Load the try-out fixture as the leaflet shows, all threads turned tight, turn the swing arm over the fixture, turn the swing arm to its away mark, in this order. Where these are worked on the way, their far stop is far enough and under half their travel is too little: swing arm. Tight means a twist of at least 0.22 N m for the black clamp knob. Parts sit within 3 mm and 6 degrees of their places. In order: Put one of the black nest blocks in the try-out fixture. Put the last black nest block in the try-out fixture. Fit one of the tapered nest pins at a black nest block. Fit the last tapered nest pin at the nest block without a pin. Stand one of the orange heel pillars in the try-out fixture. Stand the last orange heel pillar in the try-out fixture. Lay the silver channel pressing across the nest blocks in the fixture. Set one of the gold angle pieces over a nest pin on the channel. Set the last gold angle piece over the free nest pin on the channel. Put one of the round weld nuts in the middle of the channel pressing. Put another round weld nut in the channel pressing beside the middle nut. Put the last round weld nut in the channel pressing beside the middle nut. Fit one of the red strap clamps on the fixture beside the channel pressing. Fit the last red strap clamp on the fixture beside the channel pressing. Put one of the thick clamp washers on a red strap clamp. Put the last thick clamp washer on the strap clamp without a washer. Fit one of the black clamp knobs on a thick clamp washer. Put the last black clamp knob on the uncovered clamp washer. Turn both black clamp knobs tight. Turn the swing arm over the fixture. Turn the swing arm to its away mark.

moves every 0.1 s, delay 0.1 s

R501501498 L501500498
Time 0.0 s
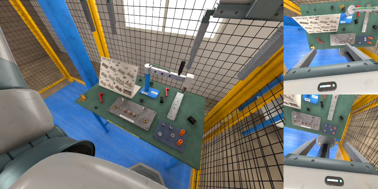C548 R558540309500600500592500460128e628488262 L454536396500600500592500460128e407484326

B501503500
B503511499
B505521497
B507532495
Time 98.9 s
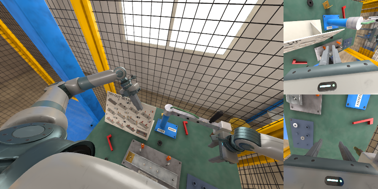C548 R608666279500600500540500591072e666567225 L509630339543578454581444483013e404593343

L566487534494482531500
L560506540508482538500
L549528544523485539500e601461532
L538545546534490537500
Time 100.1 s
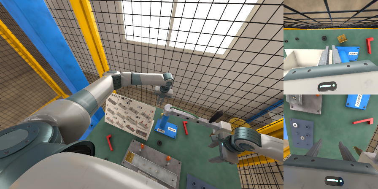C548 R608666279499600500540500591072e665567225 L543666371496600505592506462013e463589356

L525548488495543502500
L526541485495543503500
L525532483494543504500
L523525483494543505500
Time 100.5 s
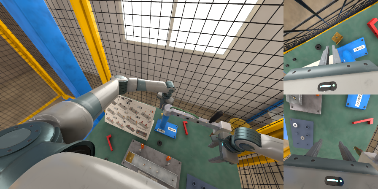C548 R608666279499600500540500591072e665567225 L551681368495600501565504424013e475594351

L519517485495541506500
L516511487495537507500
L511506491496532507500
L506503495497526507500
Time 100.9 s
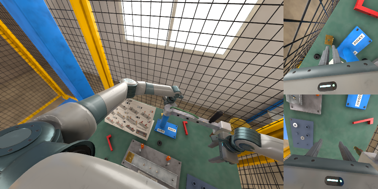C548 R608666279499600500540500591072e665567225 L558687363488599498526502404013e487595347

L501501497498519506500
L498501499499513504500
L498501499499508503500
hold
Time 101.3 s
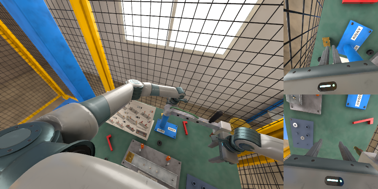C547 R608666279499600500540500591072e665567225 L559687363481598499505500400013e492594345

hold
L499500499500501500500
hold
hold
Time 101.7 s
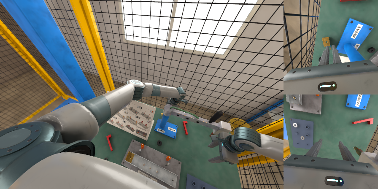C547 R608666279499600500540500591072e665567225 L559687363480598499502500400013e493594344

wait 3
L498500500
hold
hold
L499498499501497498523
L499497499502493497500e494496505
L500495500503487494500
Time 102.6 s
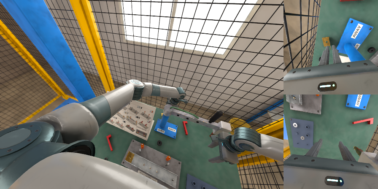C547 R608666279499600500540500591072e665567225 L558687363481598499504500400035e492594345

L500495500503482492500
L500497501503479490500
L499501501502478490500
L499505501502479490500
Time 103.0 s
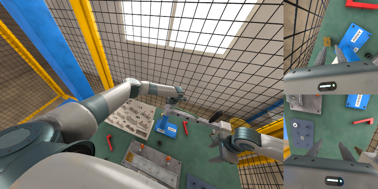C547 R608666279499600500540500591072e665567225 L559685363489599500522503403036e485594348

L500506501501481491500
L500506500501485493500
L500504500500490495500
L500503500500494497500
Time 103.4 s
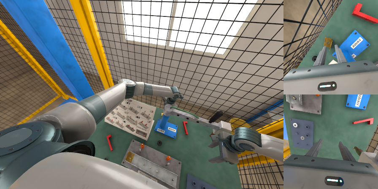C548 R608666279499600500540500591072e665567225 L559687364498600500542501409036e479597349

L499502499
hold
hold
hold
